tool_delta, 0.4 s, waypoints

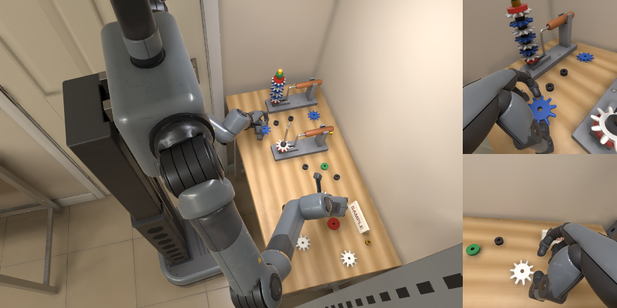R 323 1053 400, -7 89 45, 98 15 -14, 14, tips 17 25 107, 26 67 109, 6 44 75, -13 40 67. L 115 1072 710, 40 91 -13, -19 -6 -98, 29, tips 17 -16 108, 27 -78 109, 6 -44 64, -13 -42 57. Base. Camera 1129, -1 87 49, 100 2 0

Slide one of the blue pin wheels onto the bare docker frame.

R501500500500500500501t500500500i500500500m500500499r500500499 L539516417493499515485t502491498i499511497m500500500r500500500 B500500500
